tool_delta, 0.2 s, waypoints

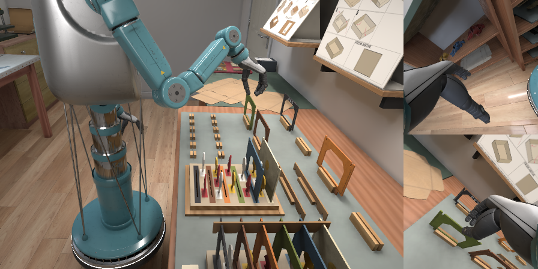R 210 324 930, 6 100 0, 100 -6 6, 15, tips 15 32 124, 21 62 126, 4 62 126. L -363 736 1291, -1 100 0, -92 -1 -40, 96, tips 15 12 123, 21 -106 124, 4 -106 125. Base. Camera 1317, 3 49 87, 100 -5 0

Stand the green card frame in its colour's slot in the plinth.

R501499510500500500501t500499500i500500500m500500500 B500500500
